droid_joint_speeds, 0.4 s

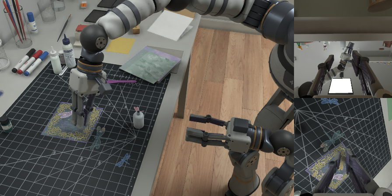R joints 141 21 31 45 -31 -54 84, 669 -272 53, 37 13 -92, 92 11 38, 13. L joints 37 19 137 124 -162 -27 4, 426 -78 41, 63 -78 0, 78 63 0, 52. Torso joints 344. Camera 856 292 648, -44 -60 -67, -81 59 0

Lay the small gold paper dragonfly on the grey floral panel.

[-0.26, -0.07, 0.01, -0.42, 0.10, 0.03, 0.11, 0.90, 0.00, 0.00, 0.00, 0.00, 0.00, 0.00, 0.00, 0.57, 0.000]
